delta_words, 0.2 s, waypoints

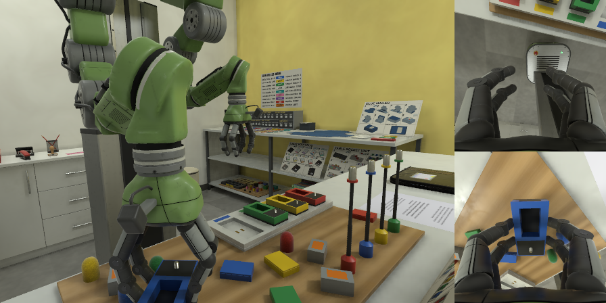R -80 221 305, 1 100 0, -100 1 9, 48, tips 18 -31 146, 18 33 146, -18 32 146, -18 -32 146. L 33 141 855, 0 100 0, -64 0 -77, 49, tips 18 33 147, 18 -32 147, -18 -32 147, -18 32 147. Base. Camera 1057, -1 17 99, 100 3 0

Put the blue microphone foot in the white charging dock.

R right 19 up 8 away 52 tipaway 1 cw 26 close 15t500521493i500469490m500469489r500529490 L away 1 tipaway 0 open 1t500500501i500500500m500500500r500500500 B500500500
